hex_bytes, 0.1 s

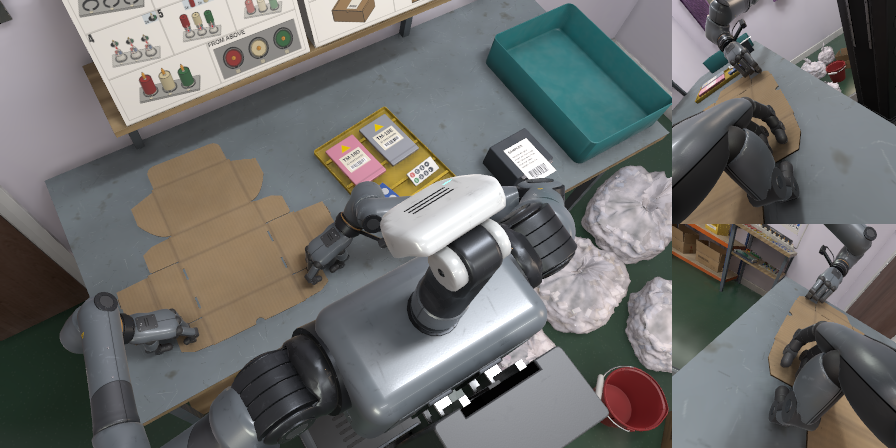R 5 1186 453, -5 97 -23, -87 -15 -46, 13, tips 18 26 107, 26 67 109, 6 44 75, -13 40 67. L -317 1188 287, 19 98 -8, -88 14 -45, 13, tips 18 -26 107, 26 -67 109, 6 -44 75, -13 -40 66. Base. Camera 1189, 2 90 44, 100 -3 0

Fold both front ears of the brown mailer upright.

800800800800800800DD18008008008008008008008008008008008008037FB804800800800DAE800800800800800800800800800800800800800800800
